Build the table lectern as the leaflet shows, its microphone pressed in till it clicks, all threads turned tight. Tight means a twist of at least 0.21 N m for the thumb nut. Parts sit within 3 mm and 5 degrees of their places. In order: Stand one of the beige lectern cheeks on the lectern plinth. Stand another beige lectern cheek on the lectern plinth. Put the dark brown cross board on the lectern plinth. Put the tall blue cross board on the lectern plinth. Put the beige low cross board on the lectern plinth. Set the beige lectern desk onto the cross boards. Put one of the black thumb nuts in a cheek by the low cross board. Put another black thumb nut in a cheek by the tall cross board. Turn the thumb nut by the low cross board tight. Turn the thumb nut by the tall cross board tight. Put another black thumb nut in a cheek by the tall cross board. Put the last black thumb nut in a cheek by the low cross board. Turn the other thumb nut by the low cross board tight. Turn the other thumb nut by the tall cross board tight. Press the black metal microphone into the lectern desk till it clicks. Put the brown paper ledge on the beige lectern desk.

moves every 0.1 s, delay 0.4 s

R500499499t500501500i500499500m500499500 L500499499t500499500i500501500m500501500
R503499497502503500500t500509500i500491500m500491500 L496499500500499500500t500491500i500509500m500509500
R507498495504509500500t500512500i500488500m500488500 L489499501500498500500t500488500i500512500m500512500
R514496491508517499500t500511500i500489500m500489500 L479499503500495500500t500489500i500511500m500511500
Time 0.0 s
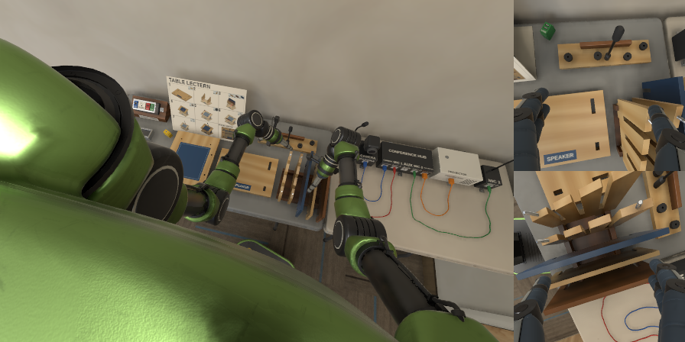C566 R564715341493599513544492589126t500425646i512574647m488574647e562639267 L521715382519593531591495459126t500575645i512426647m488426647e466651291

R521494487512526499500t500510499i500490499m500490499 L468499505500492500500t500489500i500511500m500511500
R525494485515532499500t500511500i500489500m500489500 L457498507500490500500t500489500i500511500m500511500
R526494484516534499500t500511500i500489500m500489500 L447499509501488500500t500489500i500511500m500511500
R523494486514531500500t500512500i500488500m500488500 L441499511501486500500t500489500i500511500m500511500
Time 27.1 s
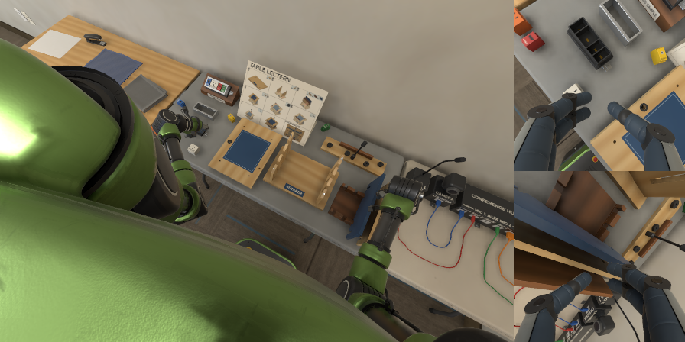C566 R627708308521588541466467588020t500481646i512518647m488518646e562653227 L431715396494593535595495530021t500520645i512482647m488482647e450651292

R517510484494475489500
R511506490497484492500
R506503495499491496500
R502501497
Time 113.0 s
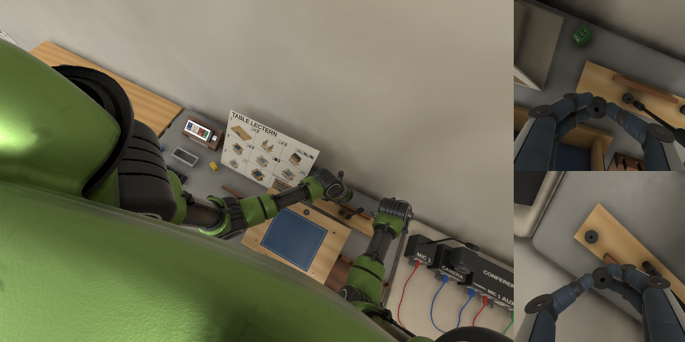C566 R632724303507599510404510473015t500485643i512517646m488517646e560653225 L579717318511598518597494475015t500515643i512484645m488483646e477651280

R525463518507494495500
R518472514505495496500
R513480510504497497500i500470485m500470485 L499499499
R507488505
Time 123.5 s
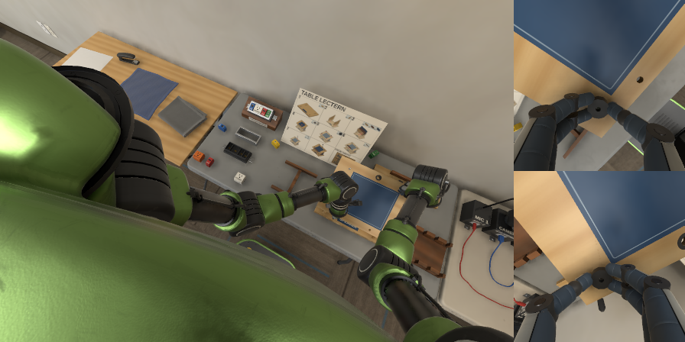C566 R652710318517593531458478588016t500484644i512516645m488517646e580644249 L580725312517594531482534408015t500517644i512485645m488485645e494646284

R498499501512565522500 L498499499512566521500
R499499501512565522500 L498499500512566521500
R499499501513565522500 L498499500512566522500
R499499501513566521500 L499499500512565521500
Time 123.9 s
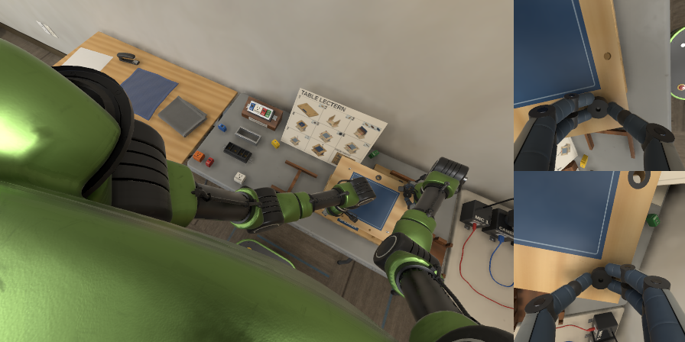C566 R652710318518594530539465585016t500483644i512516645m488516645e589639254 L580725312517594530416530455015t500517644i512485645m488485645e505640283

R499499501513566521500t500521490m500483493 L499499499512566521500
R499499501513566521500 L499499499512566521500
R499499501514566521500 L499499499513566520500
R499499501514567521500 L499499499513566520500
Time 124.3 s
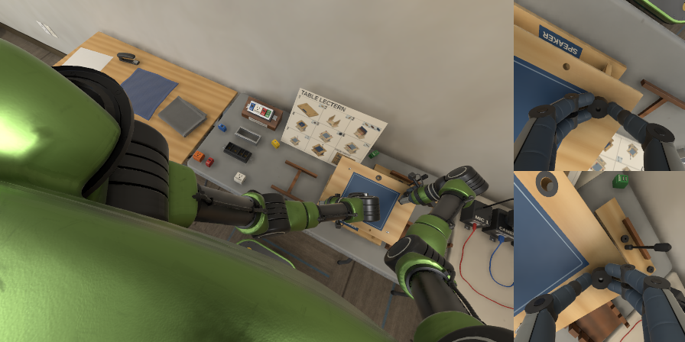C566 R651710318518594529593474526015t500483644i512516645m488516645e593638251 L579725313517594529406507532015t500517644i512485645m488485645e506640279

R499499501514567521500t500522490i500482493m500481492 L499499499512567520500
R499500500514567521500 L499499499512567520500
R499500500514567521500 L499499499512567520500
R499500500514566520500m500482493 L499499498512567519500
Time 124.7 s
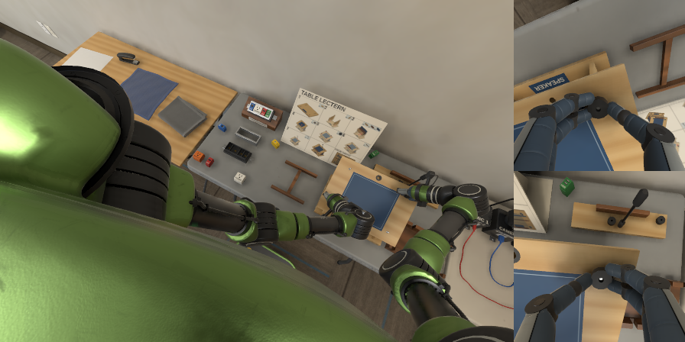C566 R651710318518594528586499449015t500484644i512516645m488516645e588644243 L579725313516594529458480588015t500517644i512486645m488485645e497645275

R499500499513564519500i500483493 L499499498511564518500
R499500499512560518500 L499500498510559517500
R499500499510544513500 L500499498508543511500
R499500499507525506500 L500499498504524505500
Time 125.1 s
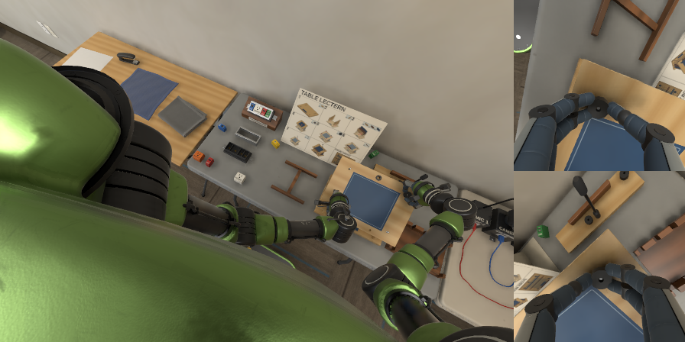C566 R652710319517595528522524405015t500483644i512516645m488516645e578649235 L580725313515594529539467586015t500518644i512486645m488485645e483650274

R499500499 Lt500474487
R499500499501503500500
Rt500521491i500484494m500483493
hold
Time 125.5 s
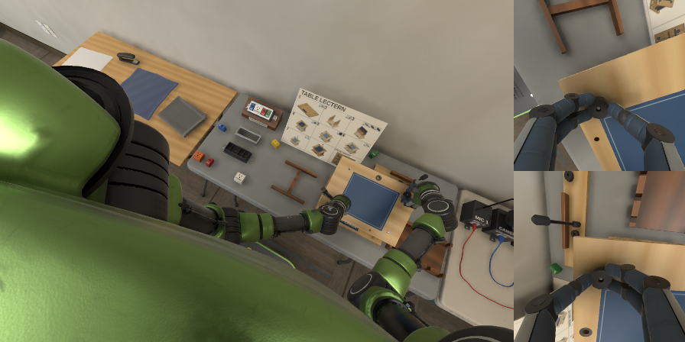C566 R652710319516594529464534413015t500483644i512516645m488516645e571651231 L580725313515594531583471548015t500518644i512486645m488485644e475652274

R499499499
hold
hold
Rt500522490
hold
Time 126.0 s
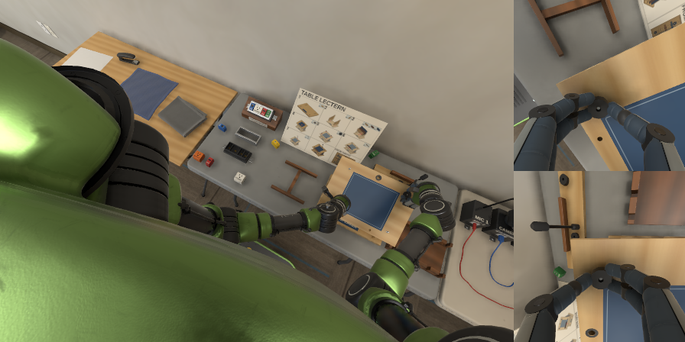C566 R652710319517594530462534414015t500483644i512516645m488516645e571651231 L580725313516594530584471546015t500518644i512486645m488485644e475652275

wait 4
R498499500500499499500t500514495i500490497m500490497 L499499498500499499500t500483494i500513495m500514495
R498500500500497499500t500502499i500498499m500498499 L499499499499497498500t500497499i500502499m500503499
R498500500499493498500t500499500i500501500m500501500 L499499499499493497500t500501500i500499500m500499500
R499500499498488496500t500498500i500502500m500502500 L499499499497488496500t500502500i500498500m500498500
R499500500496479493500t500497500i500503500m500504500 L500499499496480493500t500503500i500497500m500497500
R499499500494470490500t500496500i500505500m500505500 L500499499494470490500i500497500m500497500
R499499500492455486500t500495500i500505500m500505500 L499499500492455486500
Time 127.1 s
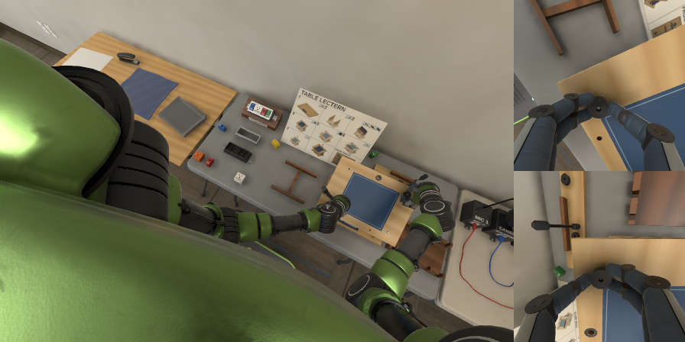C566 R652710319517594530465534413018t500481645i512517646m488517646e571651231 L580725313517594530581470549018t500520645i512484645m488484645e475652275

R499498500490443482500i500504501m500504501 L499499500490443482500i500498500
R499498500489435480500t500498501i500503501 L499498500489435480500i500499500
R499498500488433479500 L499499500489432479500i500499500
R499498499488432479500 L499498500489431479500t500501500i500497501m500498501
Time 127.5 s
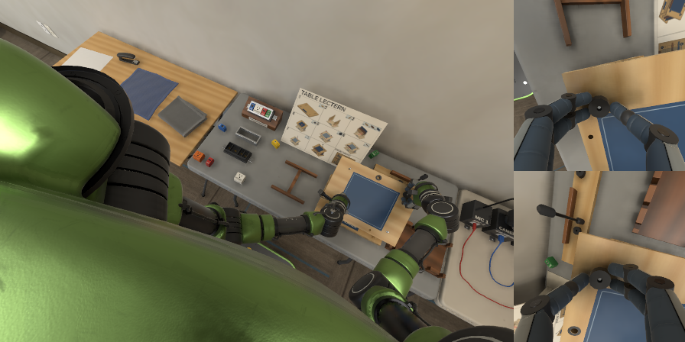C566 R652710319517594529499529404028t500477645i512521646m488522646e574650233 L580725313517594529557467575025t500523645i512481645m488481645e479651274

R499498499487432479500 L498499500488431479500t500502500m500497501
R498498499487431479500 L498499499488432479500i500497501m500497501
R498499499487432479500 L498499499487432479500m500497501
R498499499487432479500 L498499499487432479500t500501501i500498501
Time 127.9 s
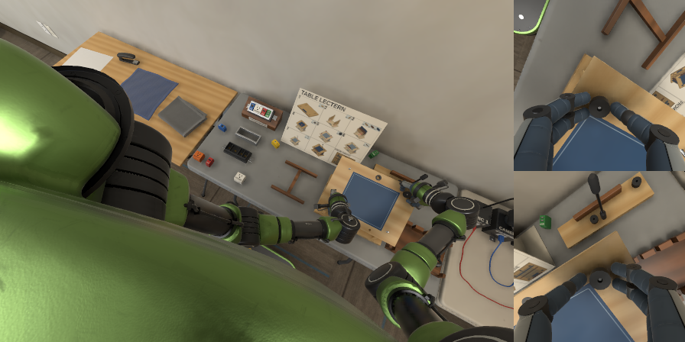C566 R652710319518594530573508432032t500475646i512524647m488524646e585646240 L580725313517594530478474594026t500523645i512480645m488480645e493647274

R498499499486432479500 L498499499487431479500
R498498500486432479500 L498499500487431479500i500499500
R498498500487432478500t500499500 L498499500487432479500m500499500
R499498500487432478500 L498499500487432479500
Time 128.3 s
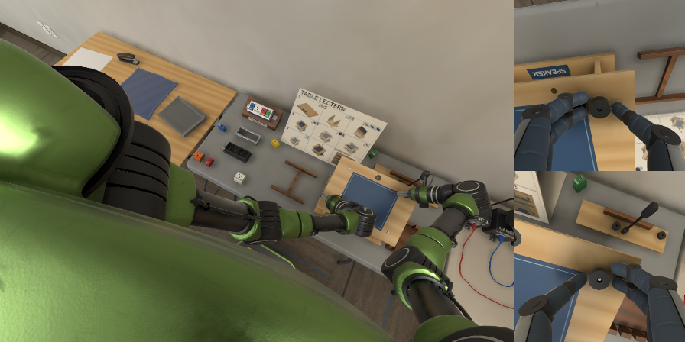C566 R651710318518593531597479507032t500475646i512524647m488524647e592640249 L579725313518594530413501549031t500525645i512477646m488477647e504641278

R498499499487432478500 L498499499487432479500
R499498499487432478500 L498499499487432478500
R498499498487432478500 L499499499487432478500
R499498499487432477500 L499499499487432478500
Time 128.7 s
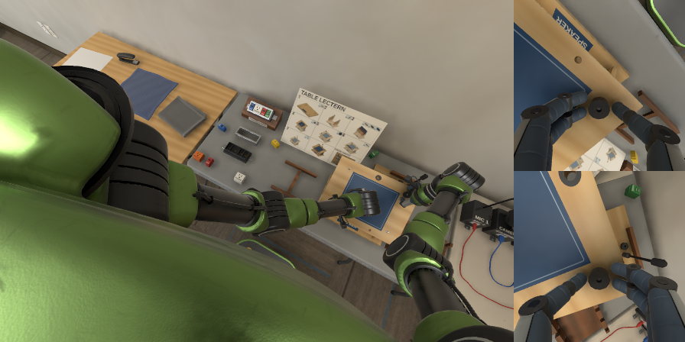C566 R651710318517594531552465578032t500474646i512524647m488524647e590638254 L579725312517594530409527468032t500525646i512476646m488476647e505640283

R499499499487432477500 L499499499487432478500
R499499499487433477500 L499499499488432478500
R499499499487433478500 L499499499488432478500
R499499499488432478500 L499499499488432478500
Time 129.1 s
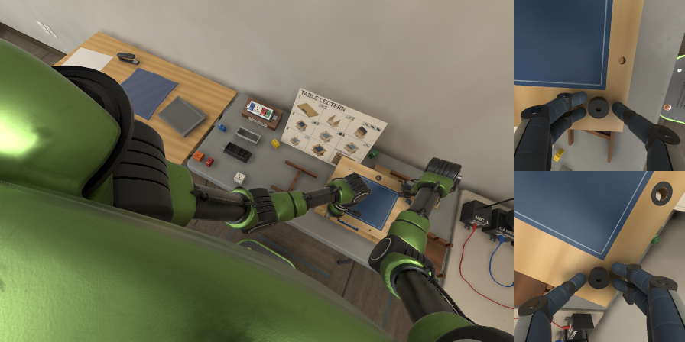C566 R652710318516594531470475592033t500474646i512524647m488524647e582643251 L580725312517594530471534411033t500525646i512476646m488475647e496645284

R499499500489433478500 L498499500488434478500
R499499500490439480500 L499499500490440479500
R499499500491446482500 L499499500491446481500
R500498500493455484500 L500499499493455484500
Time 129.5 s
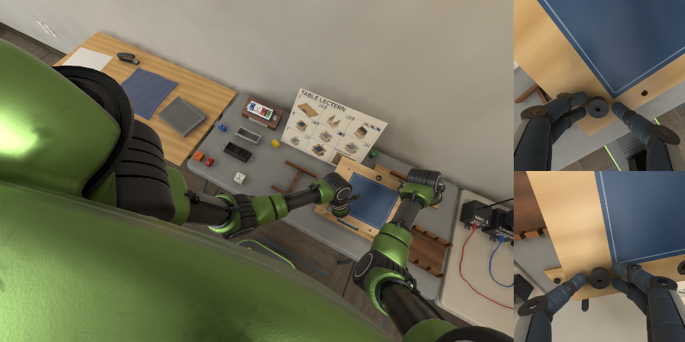C566 R652710318516594529413499550033t500474646i512524647m488524647e575647244 L580725312516594530544521413033t500525646i512476646m488475647e486649282

R500499499496470489500 L500499499495470489500
hold
L499500499
hold
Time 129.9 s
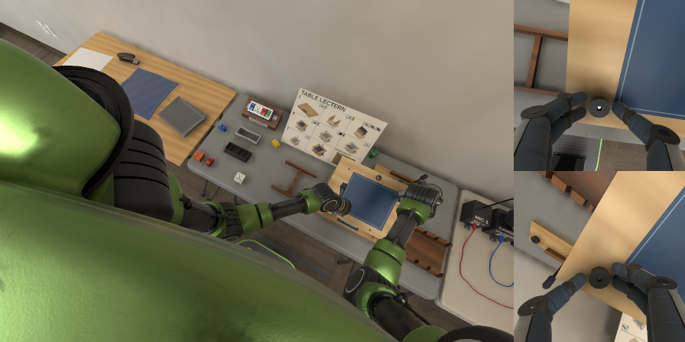C566 R652710319516594529405522479033t500474646i512524647m488524647e570651235 L580725313516594530593496464033t500525646i512476646m488475647e475652278

hold
hold
hold
hold
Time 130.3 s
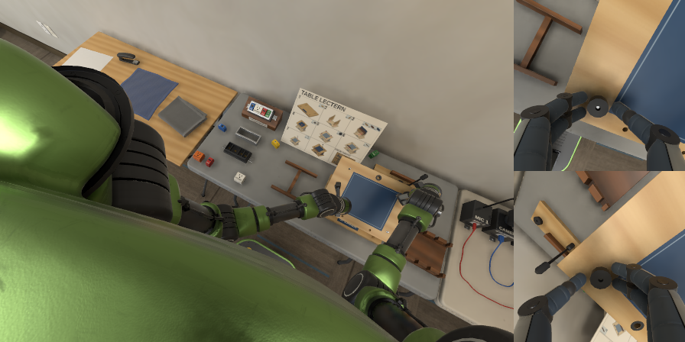C566 R652710319517594530412528461033t500474646i512524647m488524647e568651232 L580724313517594530598488482033t500525646i512476646m488475647e473652276

R498499499
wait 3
R499498500500501500500t500505500i500495500m500495500 L499499500500501500500t500494500i500505500m500505500
R499498500500503501500 L499499499501503501500
R499498500501506502500t500505500i500495500m500495500 L499499499501506502500t500494500m500505500
R499499500502510503500t500501500i500499500m500499500 L499499499502510503500i500505500m500505500
R499499499504519506500t500510497i500492498m500493498 L498499500503519506500t500490496i500507498m500507498
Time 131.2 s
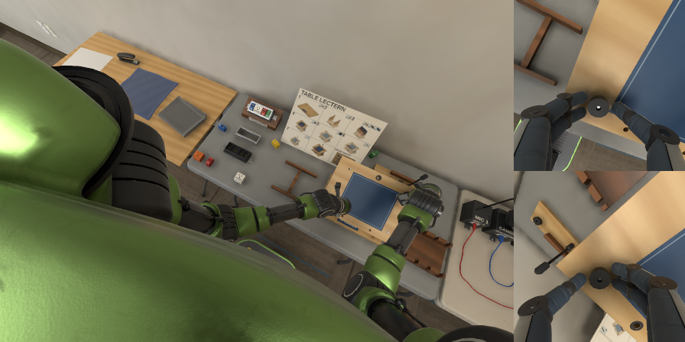C566 R652710318517594530412528461031t500475646i512523647m488523647e568651232 L580725312517594530598488482031t500524646i512477646m488476647e473652276

R499499499505529509500t500503500i500497500m500497500 L498500499505530510500t500481491i500514495m500514495
R499499499508544514500t500510497i500492498m500493498 L498500499508545515500t500484493i500511496m500510496
R499499499510557518500t500519492i500486495m500486495 L498499499510557518500t500483493i500512496m500511496
R499499499512565520500t500522489i500483493m500483493 L498499499511565520500t500483493i500513495m500512495
